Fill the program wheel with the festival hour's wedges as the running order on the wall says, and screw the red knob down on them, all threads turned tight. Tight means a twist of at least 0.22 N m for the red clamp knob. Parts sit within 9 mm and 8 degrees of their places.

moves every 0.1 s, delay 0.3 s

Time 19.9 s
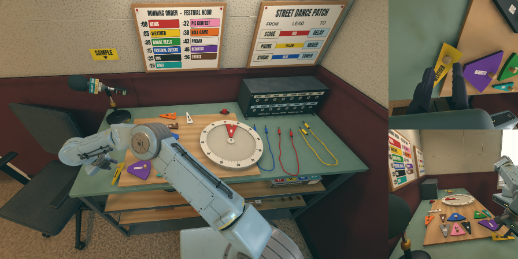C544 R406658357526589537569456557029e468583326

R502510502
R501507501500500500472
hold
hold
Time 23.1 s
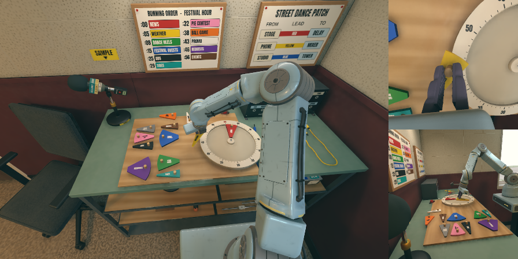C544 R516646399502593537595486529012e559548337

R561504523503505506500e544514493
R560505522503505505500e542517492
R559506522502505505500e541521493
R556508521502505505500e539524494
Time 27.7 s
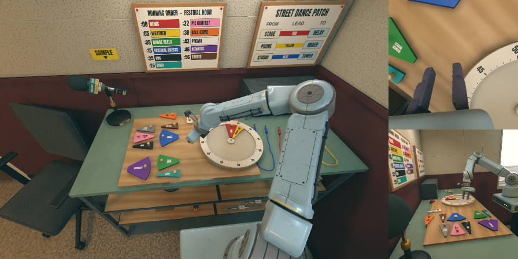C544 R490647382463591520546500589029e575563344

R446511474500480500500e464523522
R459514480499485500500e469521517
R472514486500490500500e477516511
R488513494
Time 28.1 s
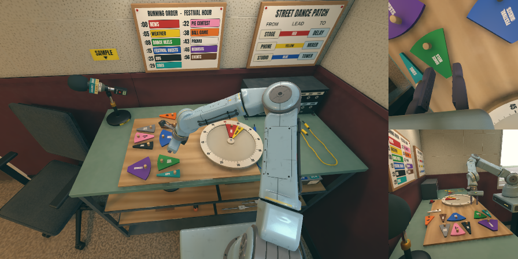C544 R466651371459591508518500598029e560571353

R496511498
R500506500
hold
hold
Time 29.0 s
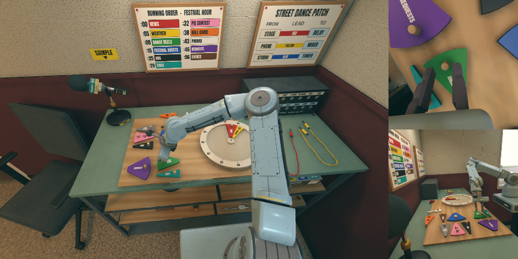C544 R458657367458591504509500600029e553576356

R500511497
R500507498500500500472
R500503499
hold
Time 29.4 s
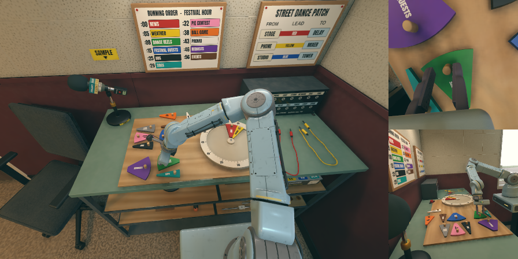C544 R458663365458591503508500600029e551578358

hold
hold
hold
R500499500
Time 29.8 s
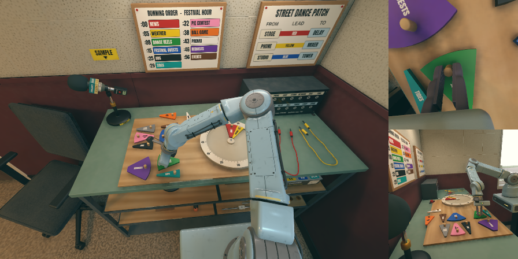C544 R458664365458591504508500600013e551579358

R500492500e503498499
R500485500500501500500e505493497
R503478501500502500500
R508474503500506500500
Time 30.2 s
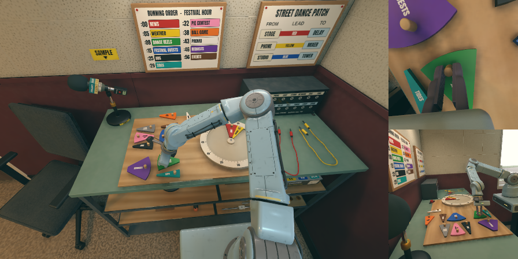C544 R458663365458591504508500600012e551578357

R523476508500515500500
R537481513500524500500
R544487516500529500500e518463474
R546491517500531500500e514466474
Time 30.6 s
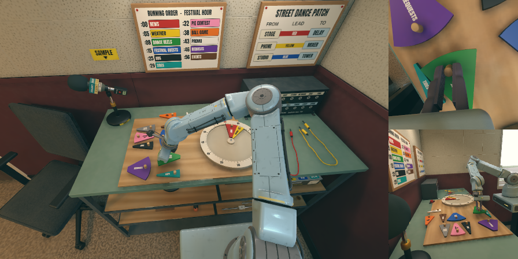C544 R463653366459591509520500598012e555568352

R547493518500532500500e510468474
R548494517500532500500e506471475
R548496516500532500500e504475478
R547496516500532500500e503480481
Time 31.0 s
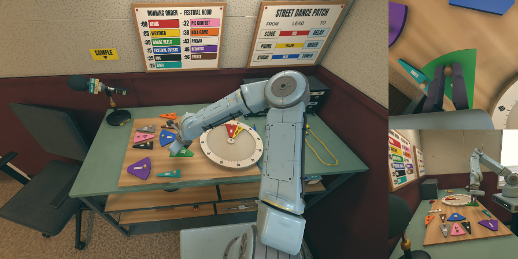C544 R483648374467591526561500579012e562553341

R547497516500533500500e502484484
R548497516499533500500e502488486
R546498515499532500500e501491489
R547499516500532499500e500493492
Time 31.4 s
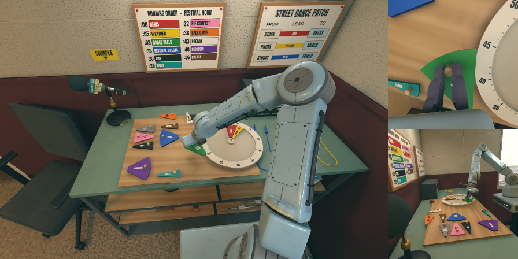C544 R506647382485591539593500536012e564544332

R547500516500532499500e499495495
R546500515500532500500e500497497
R545500514500532500500
R545501514500532499500
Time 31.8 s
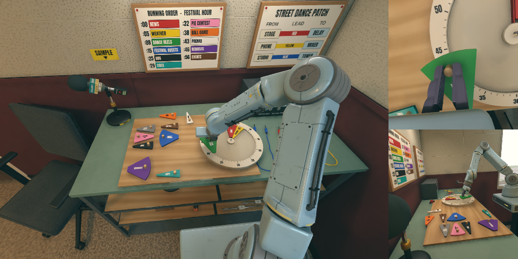C544 R524646388503591541600500493012e564541329

R544501515500532499500e502506505
R544502515500532500500
R545504515500531500500
R544504515500531500500
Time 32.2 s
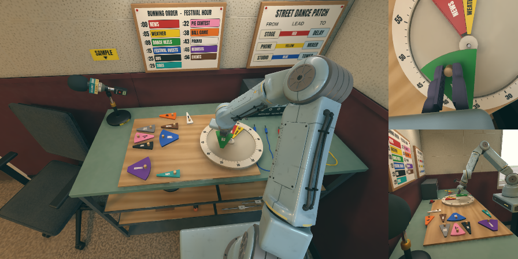C544 R544646394522591536585500447012e565541329

R543506515500531500500
R541508514500530500500e507519516
R532510511499524499500
R522512508500516499500
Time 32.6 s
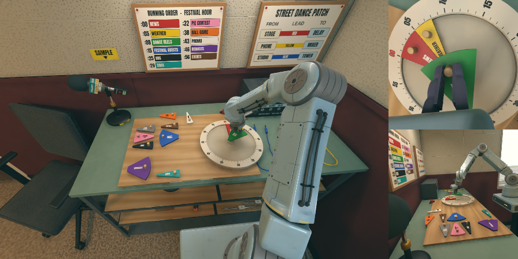C544 R564648401536591521550500414012e566546334

R510513504500507500500
R503512501
R500508500500500500500
R499504500
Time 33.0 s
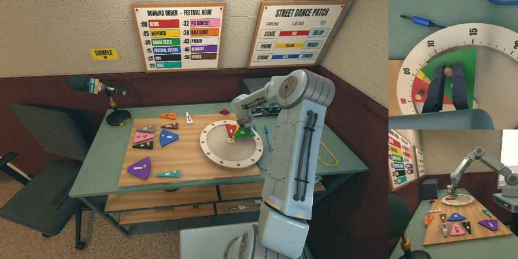C544 R574653404540591511526500403012e568553340

R499501500
hold
hold
hold
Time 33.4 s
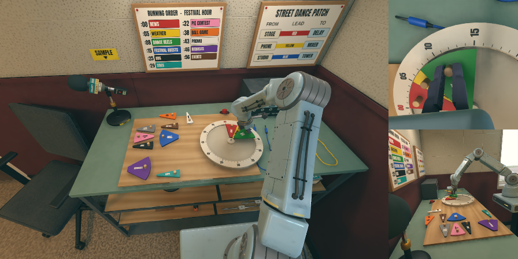C544 R574656404540591511526500403012e568555341

R500500500
R501502500
R502504499
R501505500
R500506500
R499506501
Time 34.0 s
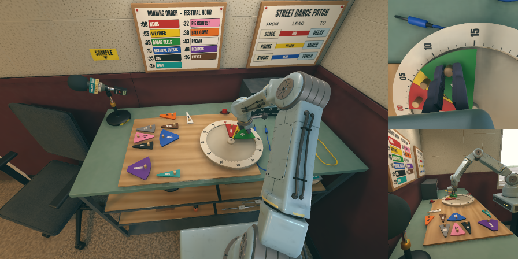C544 R574656404540591511526500403012e568555341

R499505500
R500505500
R500505500
hold
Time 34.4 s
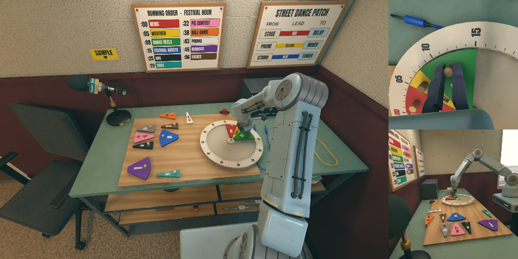C544 R574659404540591511526500404012e568556342

hold
R501501500500499499510
R501499499500499499509
R501492499500500500500
R499483499
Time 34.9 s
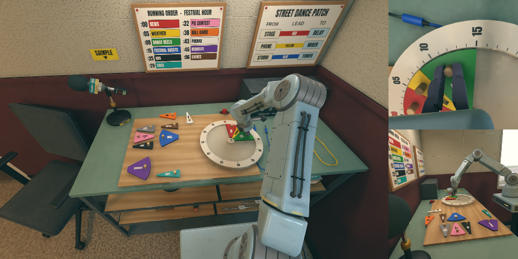C544 R574660404541591511526500404012e567557343

R494480499e500489492
R486481499500499500506
R468484499500497500500
R448486499500495500500
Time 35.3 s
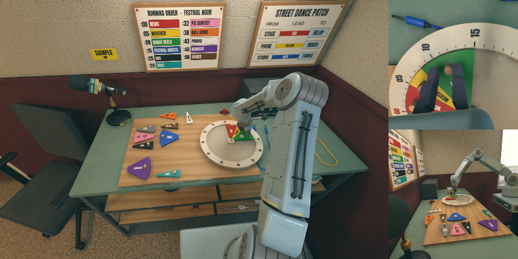C544 R574655404541591511527500404022e567554340

R439489499500495500500e469493502
R439492498500495500500e470497504
R437494499500495500500e468500505
R437496499500495500500e466503505
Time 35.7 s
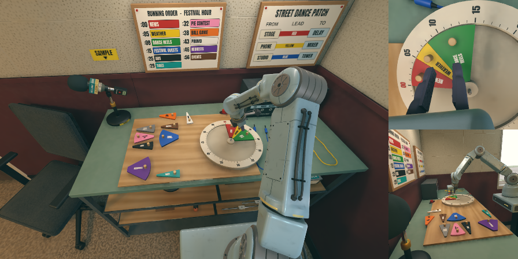C544 R557649404540591513532500405028e558550339

R436498499500494500500e465505506
R437499498500495500500e465507506
R438500498500495500500e465509506
R439501498500495500500e464512506
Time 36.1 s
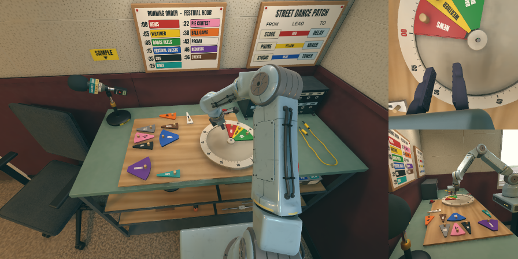C544 R530646403539590517539500408028e543550342

R438502499500495500500e463514506
R438503499500494500500e462516506
R437504499500494500500e461519504
R437506498500495500500e459522503
